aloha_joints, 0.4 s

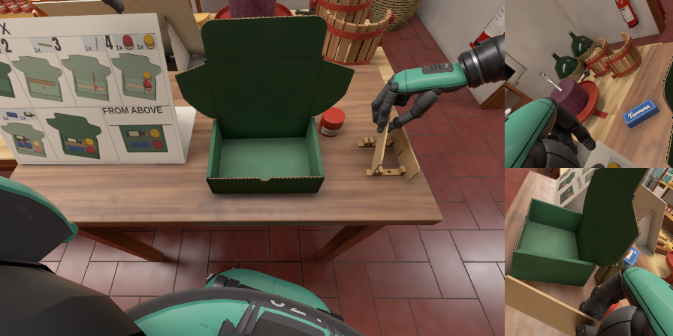R joints 60 42 -46 85 102 -83 -46, 499 -127 101, -22 15 -96, 15 98 12, 0, tips 15 39 124, 24 51 125, 7 51 124, -10 41 57, -22 41 51. L joints 36 59 14 120 76 -96 7, 456 333 307, 13 -5 -99, -93 34 -14, 8, tips 16 -30 124, 16 -63 125, 6 -44 74, -10 -40 66, -22 -39 60. Torso joints 229. Base. Head 17 51. Camera 131 22 463, 48 18 -86, 29 -95 -4
[0.634, 1.032, 0.238, 2.090, 1.325, -1.681, 0.118, 0.09, 0.016, -0.030, 0.124, 0.016, -0.063, 0.125, 0.006, -0.044, 0.074, -0.010, -0.040, 0.066, -0.022, -0.039, 0.060, 1.050, 0.727, -0.810, 1.490, 1.786, -1.442, -0.799, 0.00, 0.015, 0.039, 0.124, 0.024, 0.051, 0.125, 0.007, 0.051, 0.124, -0.010, 0.041, 0.057, -0.022, 0.041, 0.051, 0.229, 0.000, 0.000, 0.000, 0.301, 0.899]

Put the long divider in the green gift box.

[0.637, 1.033, 0.238, 2.091, 1.327, -1.683, 0.119, 0.09, 0.015, -0.030, 0.125, 0.016, -0.064, 0.125, 0.007, -0.044, 0.074, -0.010, -0.040, 0.067, -0.021, -0.039, 0.060, 0.938, 0.896, -0.761, 1.759, 1.707, -1.207, -0.467, 0.00, 0.020, 0.074, 0.105, 0.019, 0.032, 0.115, 0.004, 0.036, 0.115, -0.010, 0.043, 0.056, -0.021, 0.041, 0.052, 0.228, 0.000, 0.000, 0.000, 0.301, 0.899]
